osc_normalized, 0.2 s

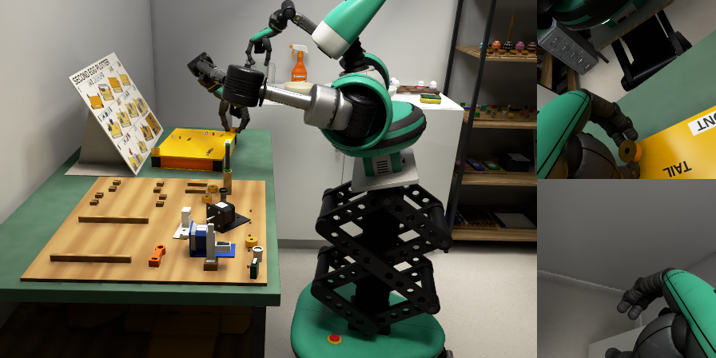R 475 -418 1052, 0 0 -100, 98 -20 0, 40, tips 15 19 125, 23 74 126, 6 74 125, -10 40 66, -22 39 60. L 465 0 908, 1 1 -100, 98 22 1, 20, tips 10 -29 124, 23 -64 125, 6 -64 125, -10 -43 56, -22 -42 51. Base. Camera 64 1509 1378, 17 -91 -38, -98 -20 3

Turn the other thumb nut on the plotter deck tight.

[0.000, 0.000, 0.000, 0.000, 0.000, 0.000, 0.17, 0.000, 0.000, 0.000, 0.000, 0.000, 0.000, 0.000, 0.000, 0.000, 0.000, 0.000, 0.000, 0.000, 0.000, 0.000, 0.009, 0.002, 0.001, 0.004, -0.005, 0.692, 0.57, 0.000, 0.000, 0.000, 0.000, 0.000, 0.000, 0.000, 0.000, 0.000, 0.000, 0.000, 0.000, 0.000, 0.000, 0.000, 0.000, 0.000, 0.000]
